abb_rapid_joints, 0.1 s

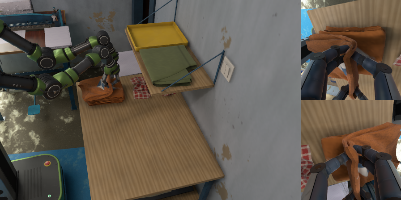R joints -31 43 60 158 79 36, 654 88 981, -15 -4 -99, -98 12 15, 1, tips 0 -7 141, 12 11 145, -12 11 145. L joints 3 33 76 12 -86 167, 666 218 979, -26 -5 -97, 94 -25 -24, 2, tips 0 8 141, 12 -11 145, -12 -12 145. Torso joints 683. Base. Camera 450 -1131 2057, 26 67 -70, 95 -31 6
T_ROB_R: MoveAbsJ [-31.3,43.1,59.5,158.4,78.9,36.4], vmax, fine, tool0;
T_ROB_R: g_MoveTo 1.1;
T_ROB_R: Set_thumb [0.0,-7.4,141.3];
T_ROB_R: Set_index [11.5,10.7,145.1];
T_ROB_R: Set_middle [-11.5,11.0,144.9];
T_ROB_L: MoveAbsJ [2.5,33.5,76.4,12.4,-85.6,167.5], vmax, fine, tool0;
T_ROB_L: g_MoveTo 2.1;
T_ROB_L: Set_thumb [0.0,8.0,141.3];
T_ROB_L: Set_index [11.5,-10.8,144.7];
T_ROB_L: Set_middle [-11.5,-11.6,145.0];
Set_torso [682.7];
Set_base [0.0,0.0,0.0];

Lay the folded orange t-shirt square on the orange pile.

T_ROB_R: MoveAbsJ [-30.6,45.3,53.1,158.3,74.5,37.3], vmax, fine, tool0;
T_ROB_R: g_MoveTo 0.0;
T_ROB_R: Set_thumb [0.0,8.5,133.4];
T_ROB_R: Set_index [11.5,-5.4,137.7];
T_ROB_R: Set_middle [-11.5,-5.2,137.5];
T_ROB_L: MoveAbsJ [2.3,35.4,70.6,12.3,-81.8,167.3], vmax, fine, tool0;
T_ROB_L: g_MoveTo 0.0;
T_ROB_L: Set_thumb [0.0,-7.6,133.4];
T_ROB_L: Set_index [11.5,5.0,137.5];
T_ROB_L: Set_middle [-11.5,3.8,138.1];
Set_base [-0.1,0.0,0.0];
